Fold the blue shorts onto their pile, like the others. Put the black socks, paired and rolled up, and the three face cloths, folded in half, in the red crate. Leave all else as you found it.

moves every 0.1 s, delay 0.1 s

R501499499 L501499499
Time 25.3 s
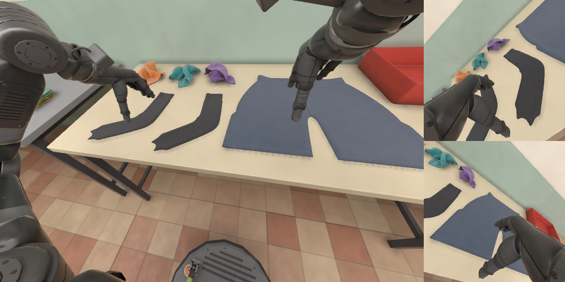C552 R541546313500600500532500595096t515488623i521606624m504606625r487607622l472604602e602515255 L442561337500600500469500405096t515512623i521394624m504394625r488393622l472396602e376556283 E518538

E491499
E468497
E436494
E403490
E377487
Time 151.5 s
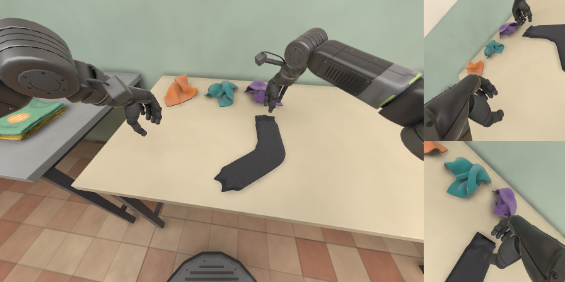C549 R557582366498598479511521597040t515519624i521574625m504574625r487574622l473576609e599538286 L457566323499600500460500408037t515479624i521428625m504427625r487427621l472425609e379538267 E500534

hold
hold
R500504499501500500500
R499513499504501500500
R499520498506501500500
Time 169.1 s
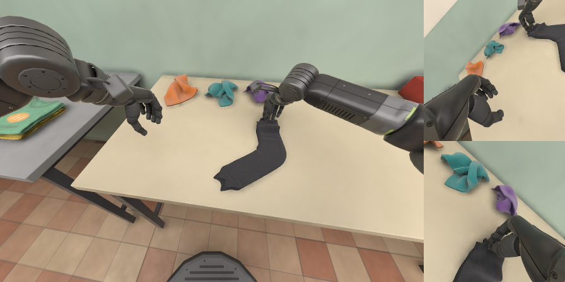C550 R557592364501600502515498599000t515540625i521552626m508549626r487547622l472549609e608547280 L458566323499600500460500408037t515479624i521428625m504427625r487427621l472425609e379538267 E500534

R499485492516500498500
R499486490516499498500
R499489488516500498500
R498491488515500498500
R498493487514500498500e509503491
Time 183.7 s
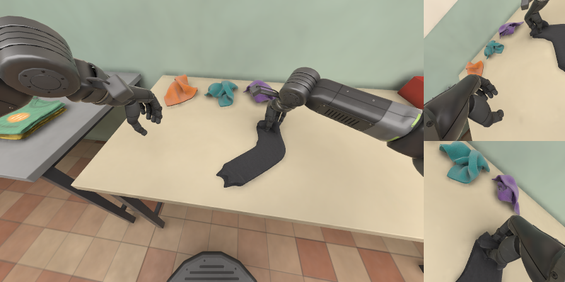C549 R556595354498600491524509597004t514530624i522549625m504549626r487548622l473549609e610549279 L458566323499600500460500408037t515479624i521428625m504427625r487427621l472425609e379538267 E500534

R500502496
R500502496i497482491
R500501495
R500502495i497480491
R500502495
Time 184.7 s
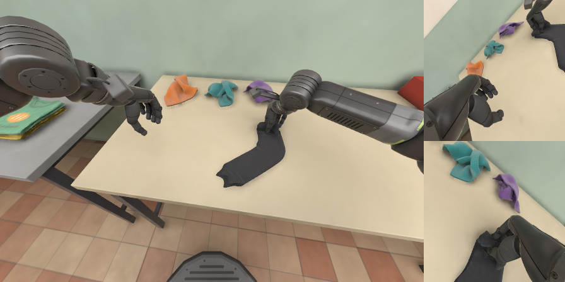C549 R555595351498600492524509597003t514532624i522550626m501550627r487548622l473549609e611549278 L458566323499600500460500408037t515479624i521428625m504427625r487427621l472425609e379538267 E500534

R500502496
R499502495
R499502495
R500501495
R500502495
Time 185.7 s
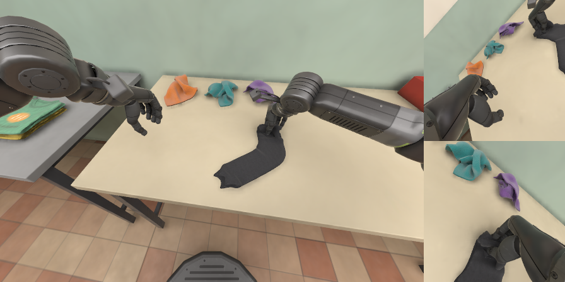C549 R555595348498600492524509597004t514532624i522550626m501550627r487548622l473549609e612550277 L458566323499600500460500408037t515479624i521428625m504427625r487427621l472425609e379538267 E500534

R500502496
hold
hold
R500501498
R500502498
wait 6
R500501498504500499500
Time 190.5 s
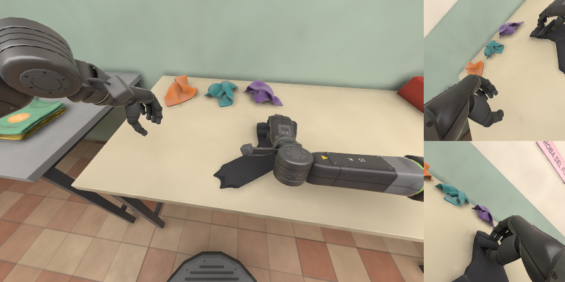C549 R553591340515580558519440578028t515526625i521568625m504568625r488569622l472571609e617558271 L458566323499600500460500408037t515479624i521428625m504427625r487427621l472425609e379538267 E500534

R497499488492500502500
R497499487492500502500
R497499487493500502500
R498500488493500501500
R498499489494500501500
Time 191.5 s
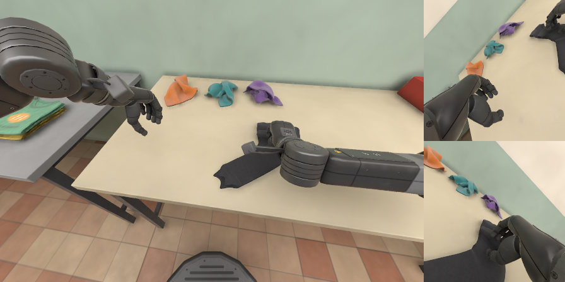C549 R550592330510591540522459589028t515526625i521568625m504568625r488569622l472571609e618556271 L457566323499600500460500408037t515479624i521428625m504427625r487427621l472425609e379538267 E500534

hold
R500492499498500500500t500496500i500504501m500504500r500504499l500504500e500492501
R501485501495500501500e500487501
R501480503492500502500i500503500e499485501
R502480506490500502500
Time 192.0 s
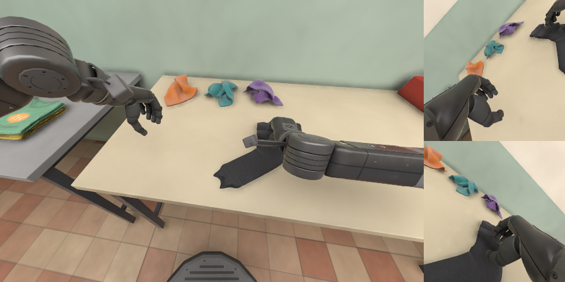C549 R551586330508595532522467592035t515522625i521572626m504572626r488572621l472575609e618552271 L458566323499600500460500408037t515479624i521428625m504427625r487427621l472425609e379538267 E500534

R503480512489498503500
R504482518488497503500
R505484525487497503500
R505488528487497503500
R506493528489497502500
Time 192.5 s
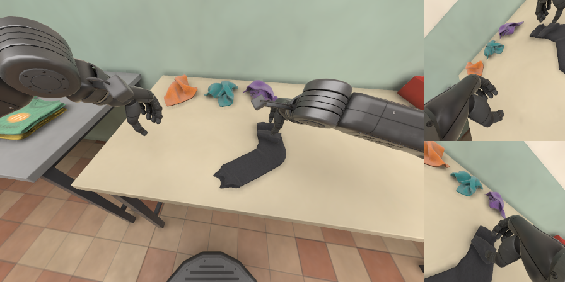C549 R552579340503599512519488597036t515522625i521572625m504572626r488573621l472575609e616546273 L457566323499600500460500408037t515479624i521428625m504427625r487427621l472425609e379538267 E500534

R506498526491497502500
R505500524493498502500e490496510
R504501522494499501500
R503501519495499500500
R503501516495499501500
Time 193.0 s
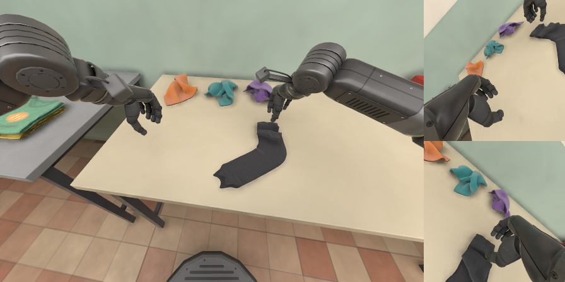C550 R555579353500600496516504599036t515522625i521572625m504572626r488573621l472575609e611544277 L458566323499600500460500408037t515479624i521428625m504427625r487427621l472425609e379538267 E500534

R502501509
hold
hold
hold
R501504500
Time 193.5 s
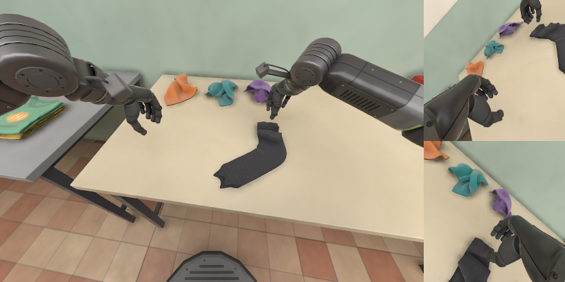C550 R555580354499600495515505599036t515522625i521572625m504572626r488573621l472575609e609545279 L458566323499600500460500408037t515479624i521428625m504427625r487427621l472425609e379538267 E500534

R500513501
R500521502
R500523501
R500523500
R500523499
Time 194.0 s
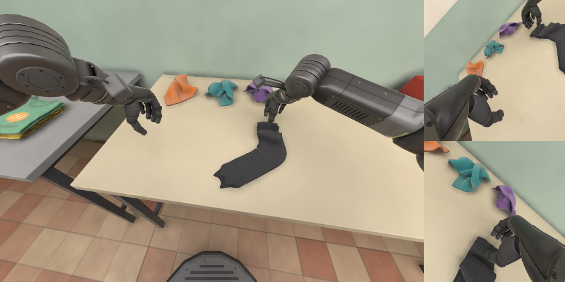C550 R555590355499600495515505599036t515522625i521572625m504572626r488573621l472575609e610549279 L457566323499600500460500408037t515479624i521428625m504427625r487427621l472425609e379538267 E500534

R500519499
R500511498
R500504499
R499503499
hold
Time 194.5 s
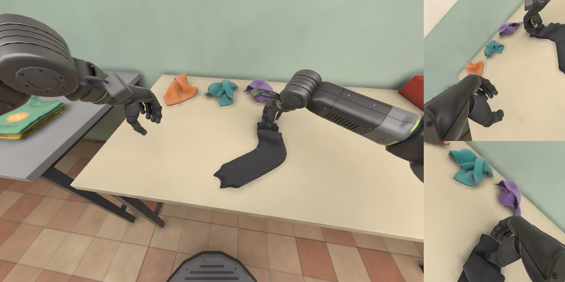C550 R555595356499600496516504599035t515522625i521572625m504572625r488573621l472575609e610552279 L458566323499600500460500408037t515479624i521428625m504427625r487427621l472425609e379538267 E500534

R500503498
hold
Rt501499499i500501500
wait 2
Ri499501501
hold
Ri499502501
R500503498499500499500t500501500i500499500m500498500r500498500l500497500
Rt500504501i501495500m500495500r500496500l500495500
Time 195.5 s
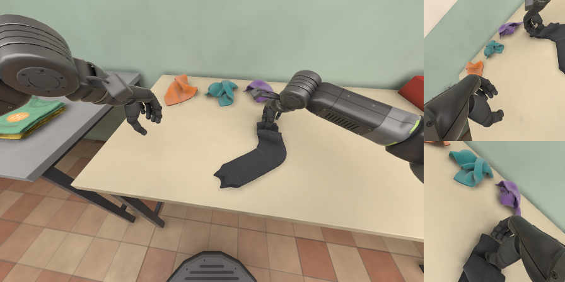C550 R555595355499600496515504599036t515521624i520572625m504572625r488572621l472575609e610552279 L458566323499600500460500408037t515479624i521428625m504427625r487427621l472425609e379538267 E500534

R500503497m500495500
R500503496m500495500r500496500l501495500
R500503495t500505500i500494500m500495500r500496500l501495500
R500502495t500505500i500494500m500495500r500496500l500495500
R500502495t500505500i500494500m500495500r500496500l500495500
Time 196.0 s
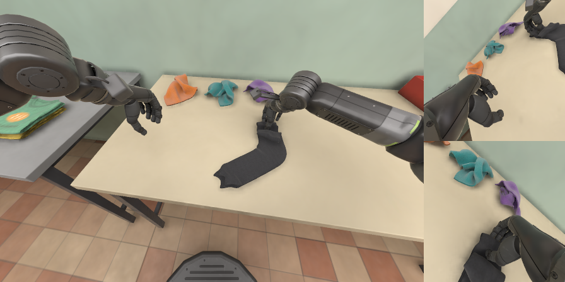C550 R555595354500600496516504599023t515527625i521566626m504564625r488566621l473566609e610552278 L458566323499600500460500408037t515479624i521428625m504427625r487427621l472425609e379538267 E500534

R500503495t500505500i500493500m500495500r500496500l500495500
R500503496t500505500i500494500m500495500r500496500l500494500
R500503496t500505500i500493500m500495500r500496500l500494500
R500503496t500506500i500493500m500495500r500496500l500494500
R500503495t500506500i500493500m500494500r500496500l500494500
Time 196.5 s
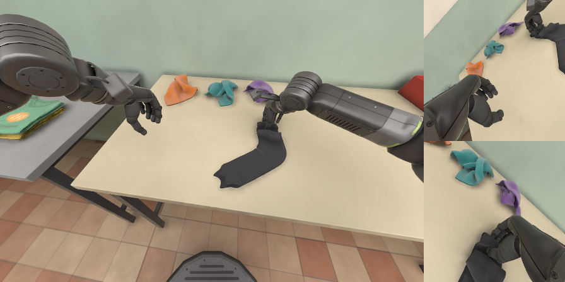C550 R555595353500600496515504599011t515532625i521559626m504558626r488561621l472559609e611552278 L458566323499600500460500408037t515479624i521428625m504427625r487427621l472425609e379538267 E500534

Rt500506500i500492499m500494500r500496500l500494500
R501503497t500507499i499491498m500494499r500496500l500494500
Rt500508499i499491498m500493499r500496500l500495500
Rt501509498i499493498m500497499r500494500
Rt502522492i498486495m501493497r500492500
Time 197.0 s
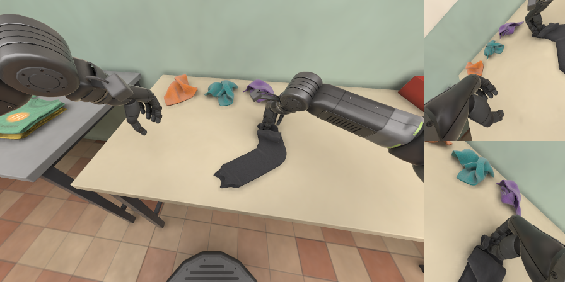C550 R555595353500600496515504599002t515535626i521553626m504552627r488555621l472550610e611552278 L458566323499600500460500408037t515479624i521428625m504427625r487427621l472425609e379538267 E500534

R501503498t504535484i498480491m501489494
Rt505539481i498477490m501488494
hold
hold
R501497498503501500500
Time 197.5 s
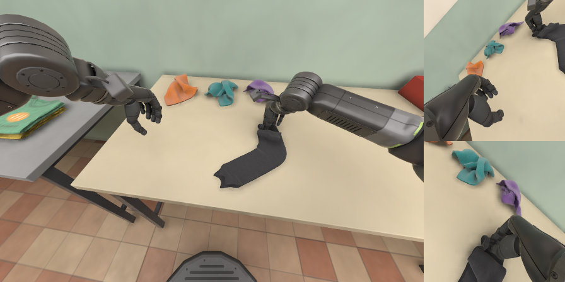C550 R555595353500600496515504599000t514537625i520552626m504552627r488547621l472549610e611552278 L458566323499600500460500408037t515479624i521428625m504427625r487427621l472425609e379538267 E500534

R501492497506501499500
R501487496509501498500
R500484495511502498500
R500483494513503498500m501488493
R499485492514503498500
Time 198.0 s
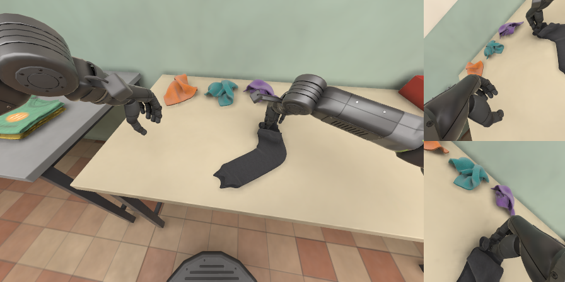C550 R555590351502600510518490598000t514538625i521552626m504551626r488547621l472549610e614552275 L458566323499600500460500408037t515479624i521428625m504427625r487427621l472425609e379538267 E500534

R498487489514503497500
R498489487514503497500
R497491487512503498500
R497494488510502498500e503499497
R499496492
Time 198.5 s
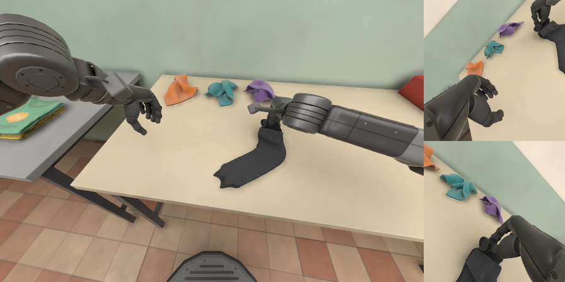C550 R554584347508594533522466592000t515538625i521552626m508551626r488547621l472549610e616552272 L457566323499600500460500408037t515479624i521428625m504427625r487427621l472425609e379538267 E500534

hold
R500500499500500500500
hold
hold
hold
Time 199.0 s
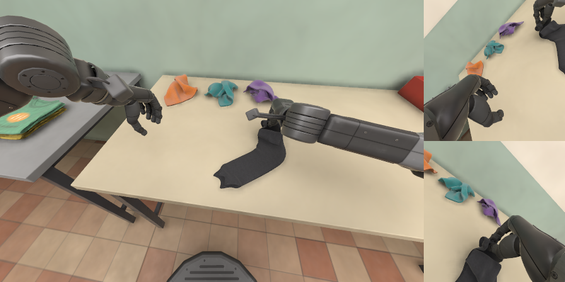C550 R554584346509593536522463590000t515538625i521552626m508551626r488547621l472549610e616552272 L458566323499600500460500408037t515479624i521428625m504427625r487427621l472425609e379538267 E500534

hold
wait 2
R499497495503501499500
R498495491505501499500
R496495488507501498500
R496495486508502498500
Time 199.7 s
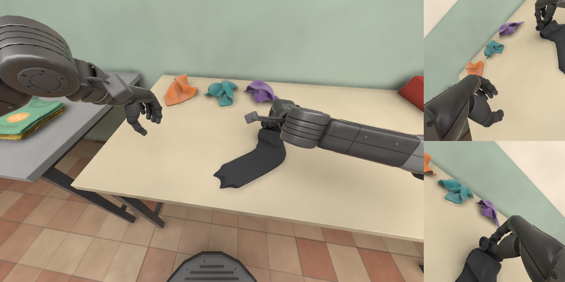C550 R553583343511590541522457588000t515538625i521552626m508551626r488547621l472549610e616553272 L458566323499600500460500408037t515479624i521428625m504427625r487427621l472425609e379538267 E500534

R495497484509502498500
R495499483510502498500
R495501483509503497500
R495503482508503497500
R495505482508502498500
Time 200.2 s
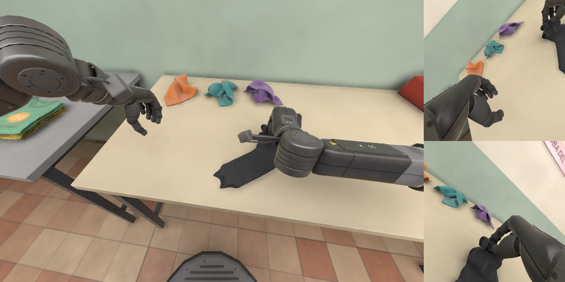C550 R550583336517582555524443579000t515538625i521552626m508552626r488547621l472549610e614556274 L457566323499600500460500408037t515479624i521428625m504427625r487427621l472425609e379538267 E500534

R496507484507502498500e494507505
R497507486504502498500e493505506
R497507488503502499500e494506506
R497508490
R497506492502501499500
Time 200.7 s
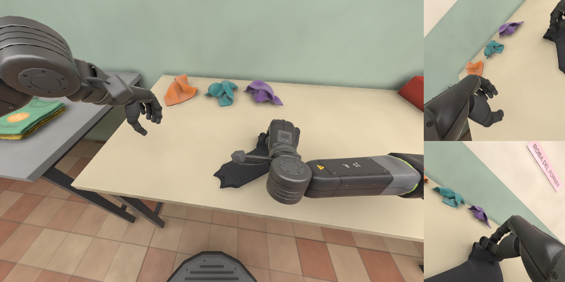C550 R549587329520577561525436573000t515538625i521552626m508552627r488547621l472549610e612560276 L458566323499600500460500408037t515479624i521428625m504427625r487427621l472425609e379538267 E500534

R499503495
R500501497500500500500
hold
R500499499
hold
R500499500499500500500t504533484i498480491m497489494r499501501l500501500
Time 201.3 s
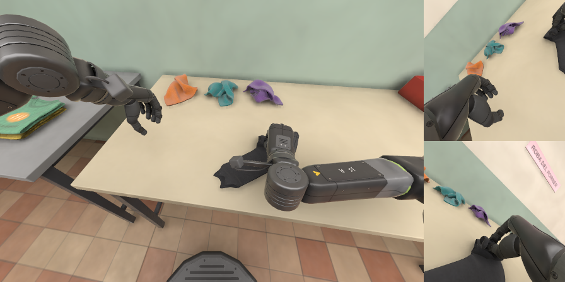C550 R548587328521577561525436573000t515538625i521552626m508552627r488547621l472549610e611561277 L458566323499600500460500408037t515479624i521428625m504427625r487427621l472425609e379538267 E500534

R500498499496500501500t502517493i500494497m496499497r499508501l499507500
R500498499494500502500t500497498i500509499m496510499r500516501l500516500
R500498498493500503500t500488499i499514499m497514499r500517500l500518500
R500498499493500503500t500486500i499514499m498514499r501513500l501513500
R500497499493500502500m499508500r500507499l501507500
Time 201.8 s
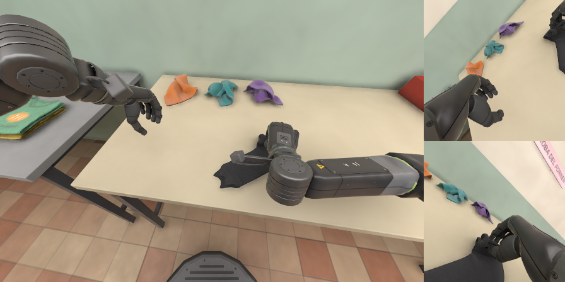C550 R548587327518584552527445579024t515528624i521567625m504566625r488566622l472568610e612559276 L458566323499600500460500408037t515479624i521428625m504427625r487427621l472425609e379538267 E500534

R500497499492500502500t500496501i500503500m500502500
R500498498492500503500i500499500
R500498498493500503500t500501500
R500498498493500502500e501494499
R500498498494500502500
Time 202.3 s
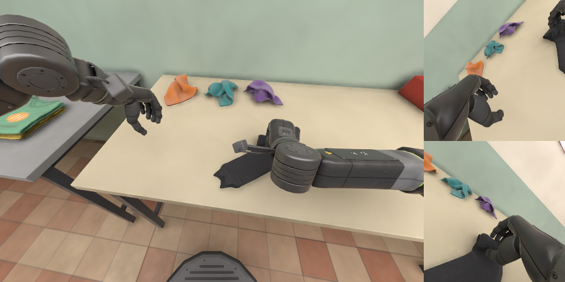C549 R548587327514591540529458586025t515527624i521567625m504567625r487568621l472569610e612558276 L458566323499600500460500408037t515479624i521428625m504427625r487427621l472425609e379538267 E500534

R499498496495500502500
R499499494495500502500
R498499493494500502500
R498500493494500502500
R498500492494500502500
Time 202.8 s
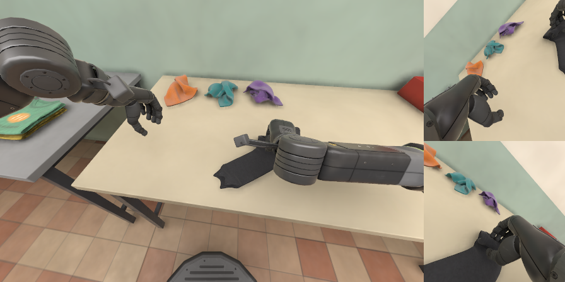C549 R547588324511594532530467589025t515527624i521567625m504567625r487568621l472569610e612557276 L458566323499600500460500408037t515479624i521428625m504427625r487427621l472425609e379538267 E500534

R498500492493500502500
R498501491492500502500
R497502491492500502500
R497502490494500502500
R497502490496500502500e500497501
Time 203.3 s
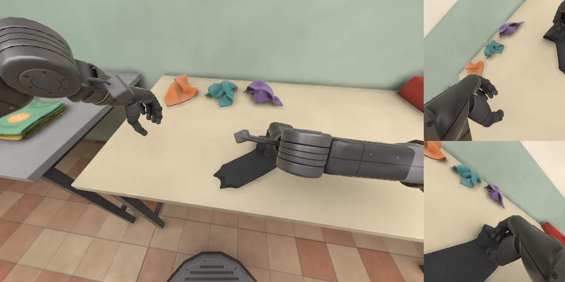C549 R545589319507598519531480593025t515527624i521567625m504567625r487568621l472569610e612557277 L458566323499600500460500408037t515479624i521428625m504427625r487427621l472425609e379538267 E500534

R497503489496500502500e500494501
R497504489496500501500e500494501
R497504489497500501500e499495501
R497503488497500501500e499494501
R496504487497500501500e498494502
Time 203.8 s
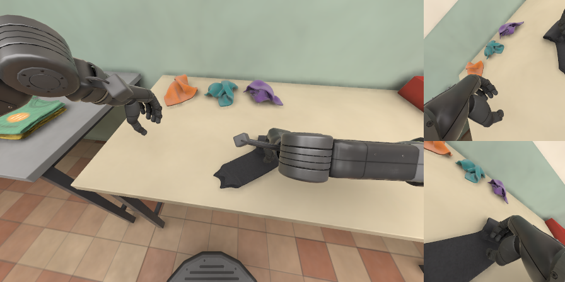C550 R544591314505599513532486594025t515527624i521567625m504567625r487568621l472569610e612553277 L458566323499600500460500408037t515479624i521428625m504427625r487427621l472425609e379538267 E500534

R496502488498500501500e498494502
R497501490498500501500e499494501
R498500492498500500500e498492501
R498497494498500500500e499491501
R499494495e498490501
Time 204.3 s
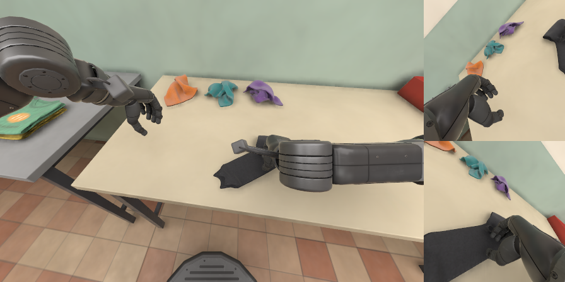C549 R542592309504599510532490594025t515527624i521567625m504567625r487568621l472569610e611550278 L458566323499600500460500408037t515479624i521428625m504427625r487427621l472425609e379538268 E500534

R499492495498500501500e500488500
R499490497e501487499
R500489498e501487498
R500489498499500500500e501487498
R500490498e502487498
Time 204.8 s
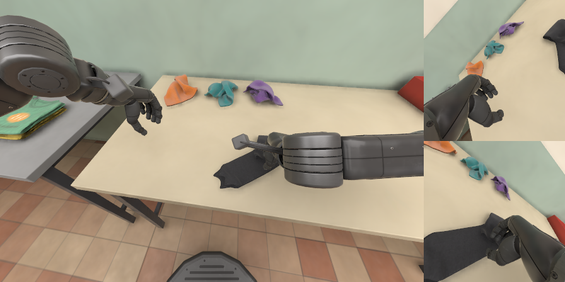C549 R541587308503600507532492594025t515527624i521567625m504567625r487568621l472569610e611543277 L458566323499600500460500408037t515479624i521428625m504427625r487427621l472425609e379538268 E500534

R505486499499499501500e506489492
R514480500498496501500e517491481
R525474500496493501500e528493468
R534469500496491501500
R540470500496490501500
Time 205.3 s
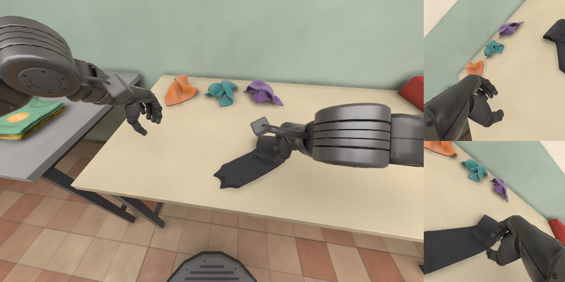C549 R550577308501600503524497597025t515527624i521567625m504567625r487568621l472569610e621539265 L458566323499600500460500408037t515479624i521428625m504427625r487427621l472425609e379538267 E500534

R545473501497489501500
R548477501499489500500
R549481502500490500500
R546486502500491500500
R539491501500493500500
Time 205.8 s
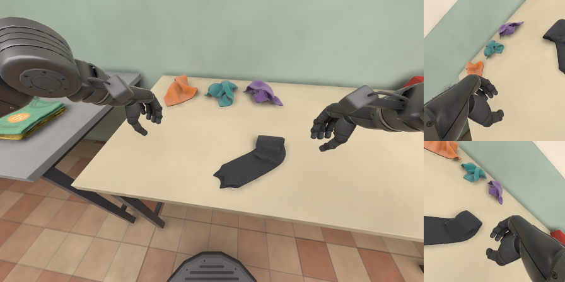C549 R576566309499600500505500600025t515527624i521567625m504567625r487568621l472569610e634544240 L457566323499600500460500408037t515479624i521428625m504427625r487427621l472425609e378538268 E500534

R528495501500495499500
R513497500
hold
hold
hold
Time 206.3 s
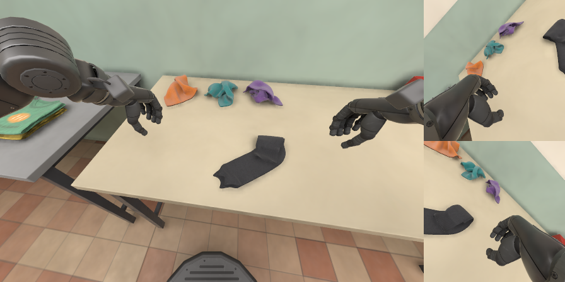C549 R582565309500600500501500600025t515527624i521567625m504567625r487568621l472569610e635545234 L457566323499600500460500408037t515479624i521428625m504427625r487427621l472425609e379538268 E500534

hold
R499499499
R498499499
hold
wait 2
L509499501t500506500i500494500m500494500r500494500l500494500
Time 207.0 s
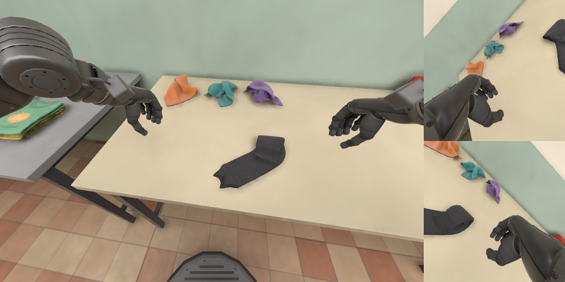C549 R581565309500600500502500600025t515527624i521567625m504567625r487568621l472569610e635545234 L457566323499600500460500408037t515479624i521428625m504427625r487427621l472425609e379538268 E500534

L519499503500501499500t500511500i500488500m500489500r500488500l500488500
L526500504t500516500i500484500m500484500r500486500l501487500
L529500505500501500500t500515500i500485500m500486500r500485500l501489499
L532500505500501500500e524493523
L535500505500501500500l500495498e526492523
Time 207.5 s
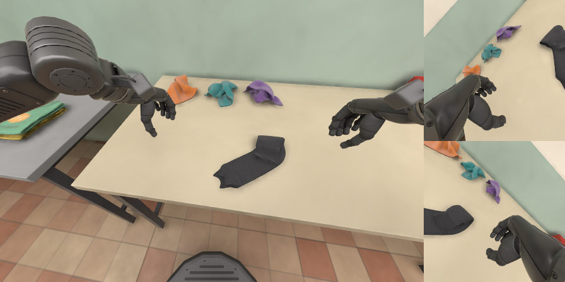C549 R581565309500600500502500600025t515527624i521567625m504567625r487568621l472569610e635545234 L469567325500600500459500409071t515496624i521410625m504410626r487410622l473410609e388536277 E500534

L538500505500502500500m500498500l499497499e529491523
L540501505
L542502505
L544503505501501499500
L545504505501502499500
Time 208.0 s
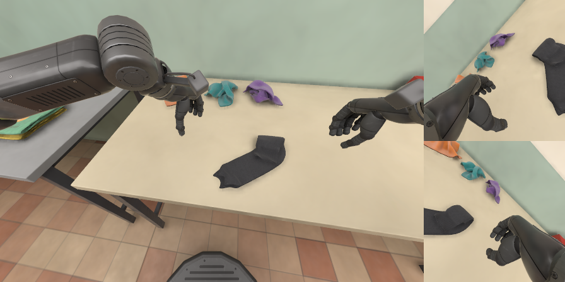C549 R581565309500600500502500600025t515527624i521567625m504567625r487568621l472569610e635545234 L490567328500600499457499410077t515499624i521408625m504408626r487407622l472406608e405533289 E500534

L545504504500502499500
L546505503500502500500e541497516
L546505503501502500500e541496513
L545505503501502499500
L545505502500502499500
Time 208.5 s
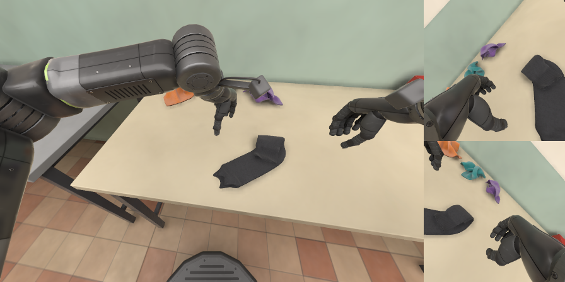C550 R581565309500600500502500600025t515527624i521567625m504567625r487568621l472569610e635545234 L514570330500600500453500412077t515499624i521408625m504408626r487407622l472406608e426532297 E500534

L545507501500502500500
L547507501500503500500
L549509500500503500500e548503502
L547510499499503500500e547503499
L541512498499503500500
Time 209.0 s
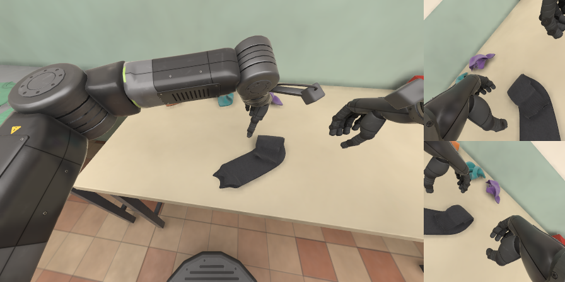C549 R581565309500600500502500600025t515527624i521567625m504567625r487568621l472569610e634545234 L541576331499600498449497414077t515499624i521408625m504408625r487407622l472406608e450534299 E500534

R499499499 L531514498
L518516499500502500500
L509517499
L503519499
L500520499
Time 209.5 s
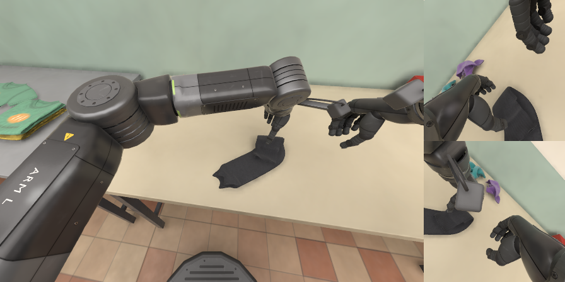C549 R581565309500600500502500600025t515527624i521567625m504567625r487568621l472569610e634545234 L551584331498600497446496416077t515499624i521408625m504408626r487407622l472406608e460539298 E500534

L499513499
hold
L499499499
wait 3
L498499499
L497498500
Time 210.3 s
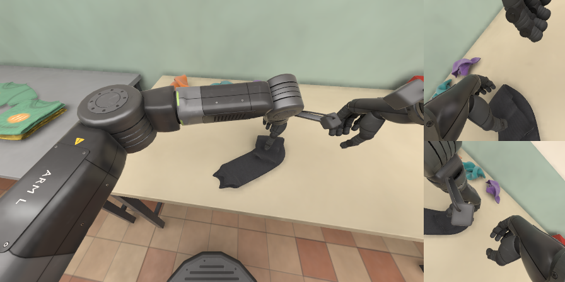C549 R581565309500600500502500600025t515527624i521567625m504567625r487568621l472569610e634545234 L551589331498600497446497416077t515499624i521408625m504408626r487407622l472406608e459541299 E500534

hold
hold
hold
L499502498
L499508498
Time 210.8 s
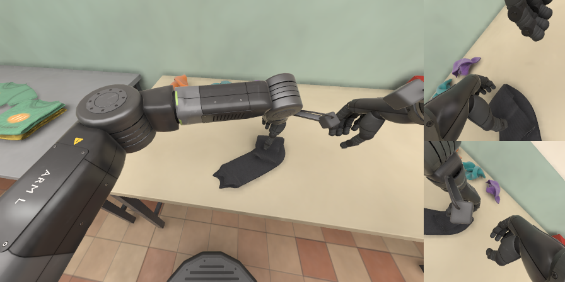C549 R581565309500600500502500600025t515527624i521567625m504567625r487568621l472569610e634545234 L551589331498600497446497416077t515499624i521408625m504408626r487407622l472406608e459542299 E500534

L499513499
L500514499
L500511499
L499506499500501500500
L499503499
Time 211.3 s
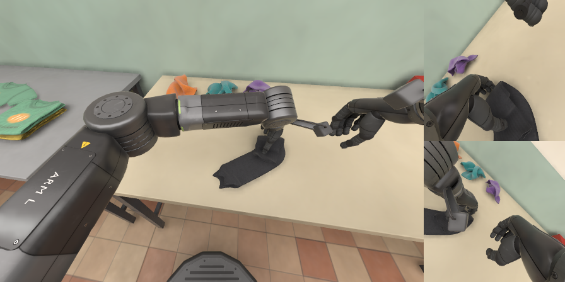C549 R581565309500600500502500600025t515527624i521567625m504567625r487568621l472569610e634545234 L551595331498600497445496416077t515499624i521408625m504408625r487407622l472406608e459545299 E500534

L499502499
hold
hold
L499502499
hold
hold
hold
Lt500499501
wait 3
Lt501499500
hold
hold
Lt500497500i500506500m500506500r500506500l500505502
Lt500492500i500512500m500511500r500511500l500511502
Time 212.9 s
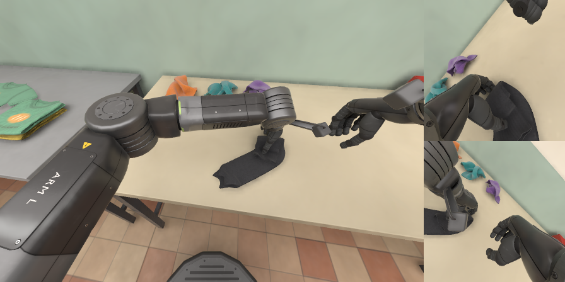C549 R581565309500600500502500600025t515527624i521567625m504567625r487568621l472569610e634545235 L551595331498600497445496416076t515499625i521409625m504408625r487408622l472407608e459545299 E500534

L499501498t500490500i500513500m500512500r500512500l500512501
Lt500489500i500512500m500512500r500512500l500511500
Lt501489500i500512500m500512500r500512500l500510499
L499500500t501489500i500512500m500512500r500512500l500512500
Lt501489500i500512500m500512500r500512500l500512500
